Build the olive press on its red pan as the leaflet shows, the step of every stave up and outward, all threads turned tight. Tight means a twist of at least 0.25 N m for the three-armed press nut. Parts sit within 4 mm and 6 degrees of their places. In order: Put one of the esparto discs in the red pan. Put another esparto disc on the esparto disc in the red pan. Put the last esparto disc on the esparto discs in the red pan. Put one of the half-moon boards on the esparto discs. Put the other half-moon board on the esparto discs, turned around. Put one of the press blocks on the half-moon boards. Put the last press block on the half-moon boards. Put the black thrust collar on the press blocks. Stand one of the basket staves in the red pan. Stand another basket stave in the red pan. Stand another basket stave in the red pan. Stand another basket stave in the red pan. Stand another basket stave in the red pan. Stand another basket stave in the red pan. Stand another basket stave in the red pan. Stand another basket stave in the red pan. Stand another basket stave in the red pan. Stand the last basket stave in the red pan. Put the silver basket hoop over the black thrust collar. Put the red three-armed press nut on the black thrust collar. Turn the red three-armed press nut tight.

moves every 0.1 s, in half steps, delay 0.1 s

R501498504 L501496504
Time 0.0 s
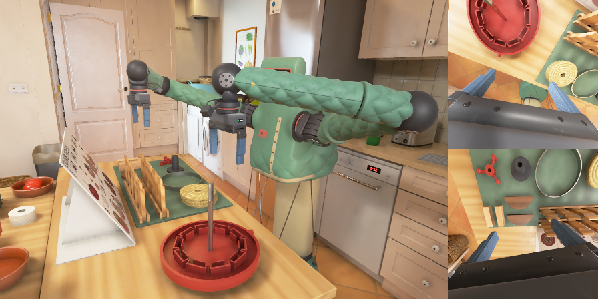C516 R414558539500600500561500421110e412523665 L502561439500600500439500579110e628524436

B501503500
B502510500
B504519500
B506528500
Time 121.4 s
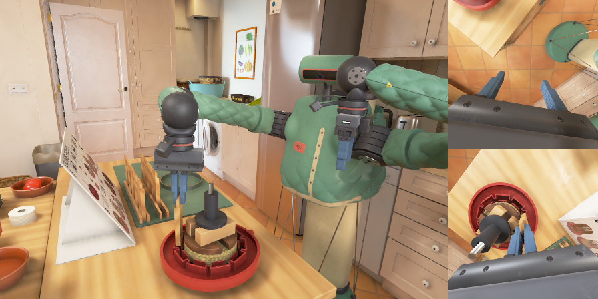C516 R474578401499600492400499502006e458530532 L577556416500600500554500584076e690536376

R501494498510500500500
R504494499508500500500
hold
R501498504502500500500
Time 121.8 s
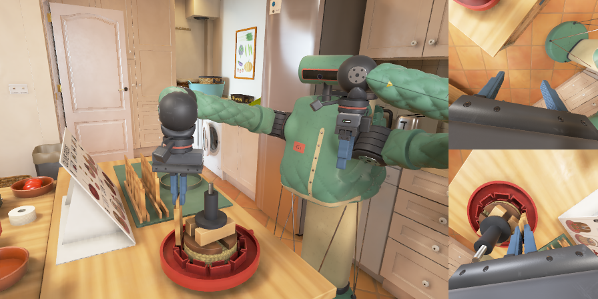C516 R474577400498600498400498502006e460529528 L577556416500600500554500584076e690536376

hold
hold
R499502504494500499500
R499506504489500498500
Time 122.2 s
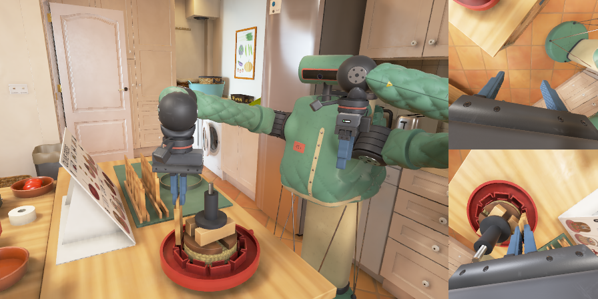C516 R474578400499600496400499502006e460530529 L577556416500600500554500584076e690536376

R499506504491500498500
R500508502
R501510496
R503512493
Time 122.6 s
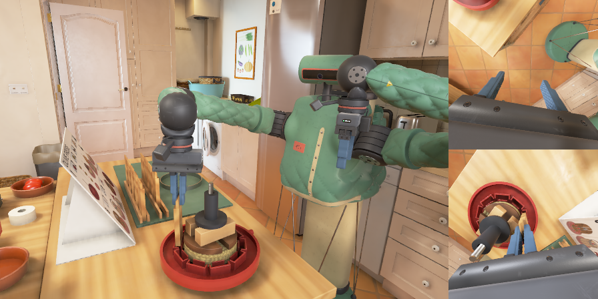C516 R474578400499600494400500502006e459530530 L578556417500600500554500584076e691536376

R503514495
R502518501494498499500
R500526508489500498500
R499534515487500499500
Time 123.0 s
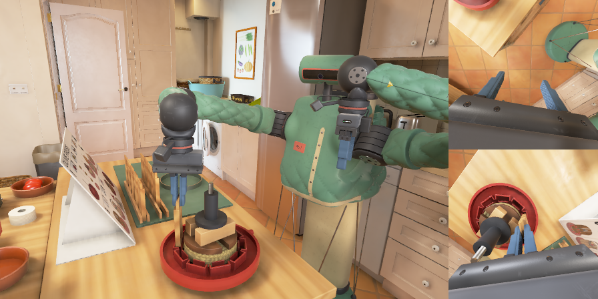C516 R474578400499600491400499502006e458531531 L578556416500600500554500584076e690536376

R501544514487500499500
R501554512491500498500
R500556508
hold
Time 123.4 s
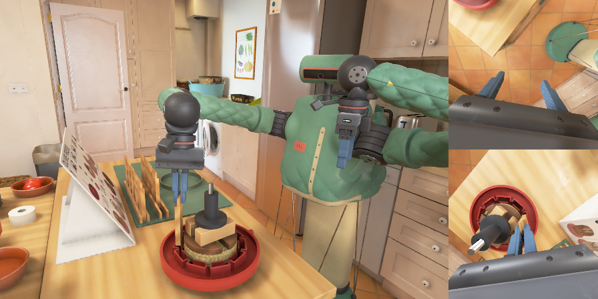C516 R474578402498598482400498502006e455532536 L578556417500600500554500584076e690536376

R500558502
hold
R501556504
R499550504
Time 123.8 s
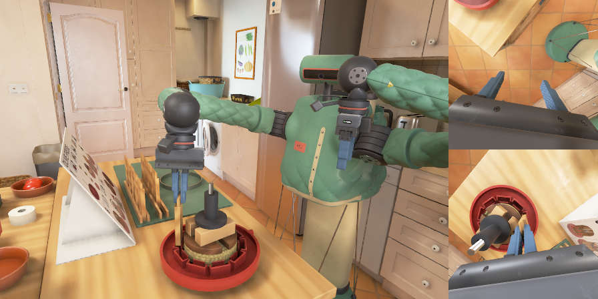C516 R474578402498599483400499502006e455532536 L578556416500600500554500584076e690536376

R499542504
R501524504502500500500
R502506501e507498488
R502498500506500501500
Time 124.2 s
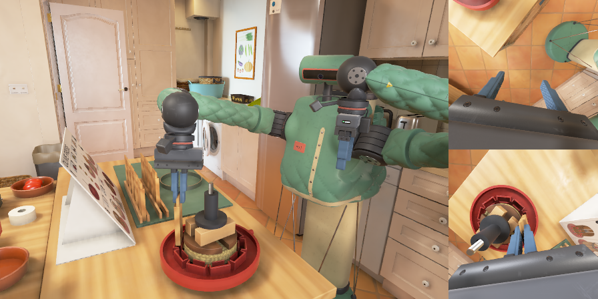C516 R474578402499599484400500502006e455531536 L577557416500600500554500584076e690536376

R503494497510500500500
R503494497512500499500
R504496499510500500500
hold
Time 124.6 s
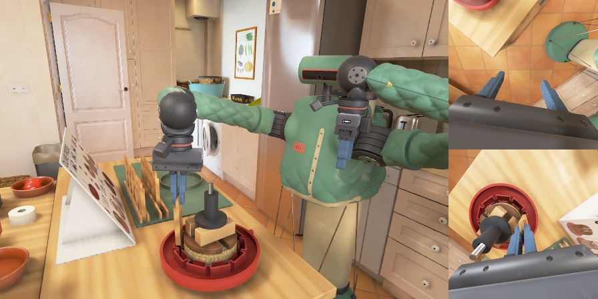C516 R474578400499600492400500502006e459529531 L577556416500600500554500584076e690536376

R501498504
hold
hold
R500498500
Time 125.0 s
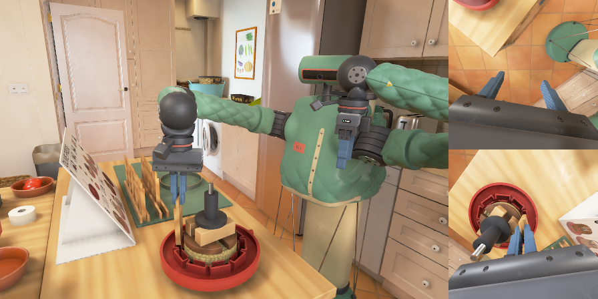C516 R474578400499600492400500502006e459529531 L577556416500600500554500584076e690536376

R501500498
R501500496
hold
R500498498500500498500
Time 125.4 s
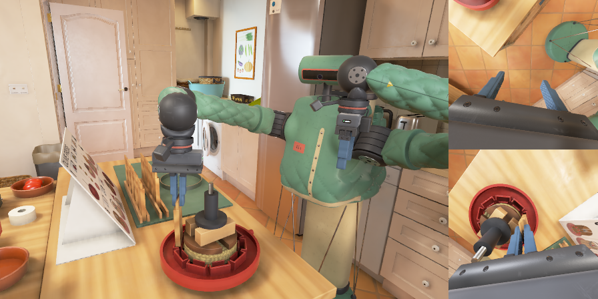C516 R474578399499600493400500502006e459530530 L577556416500600500554500584076e690536376

R500498498
hold
R500496502498500500500
hold
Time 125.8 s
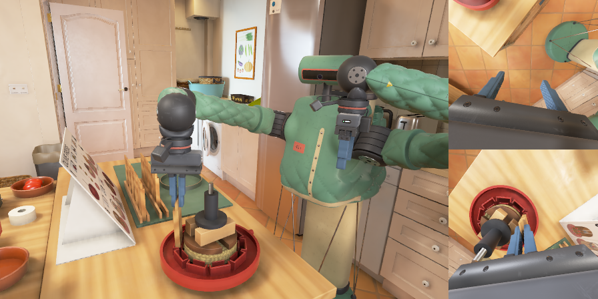C516 R474578398500600492400500502006e459530529 L577556416500600500554500584076e690536376

R501498504
hold
R500498500
R502498500498500500500
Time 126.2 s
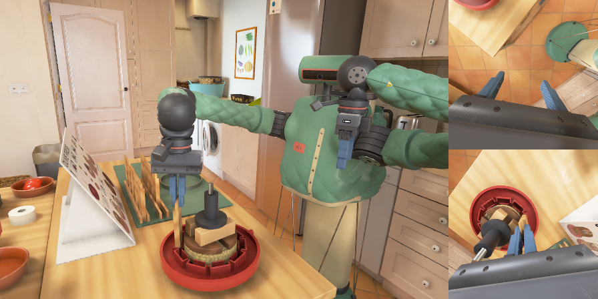C516 R474578398500600492400500502006e459530529 L577556416500600500554500584076e690536376

R503500503496500499500
R500504508492500500500
R501510512489500498500
R501514514487500499500
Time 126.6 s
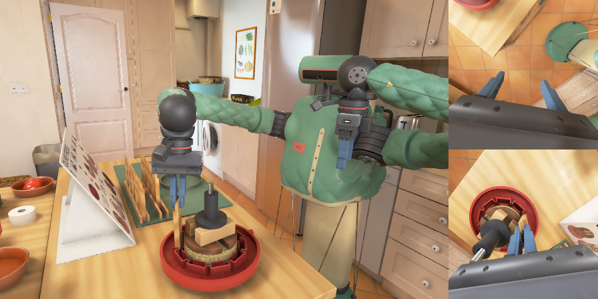C516 R474580399500599487400500502006e457531532 L577556416500600500554500584076e690536376

R500518516487500499500
R501518514490500500500
R502508510494500499500
hold
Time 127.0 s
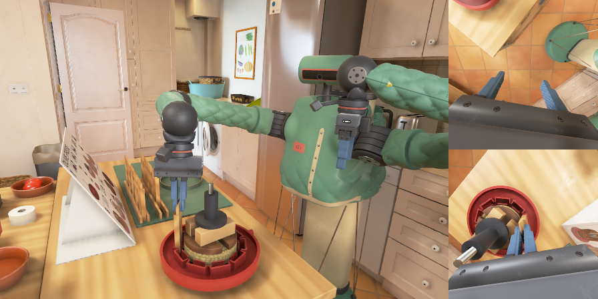C516 R474583401499598479400500502006e453534538 L577556416500600500554500584076e691536376

R500502502
R500502502
R501502504502500500520
R501502504
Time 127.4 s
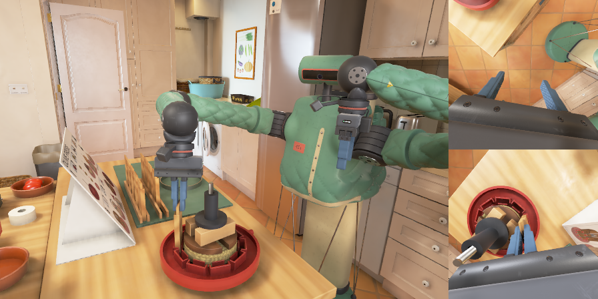C516 R474583401500598480400500502006e453534538 L577556416500600500554500584076e691536376

R501500504
hold
R500496502
R501480504
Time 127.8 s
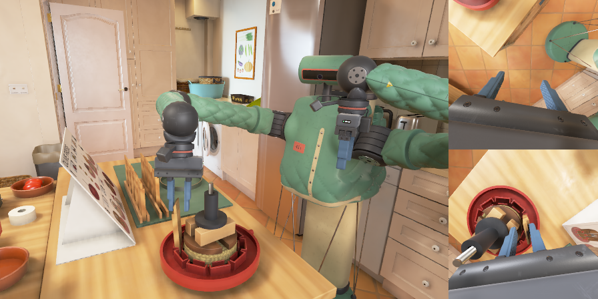C516 R474583401500598480400500502026e454534538 L577556416500600500554500584076e690536376

R501456504
R501424504
R501398504
R501382504
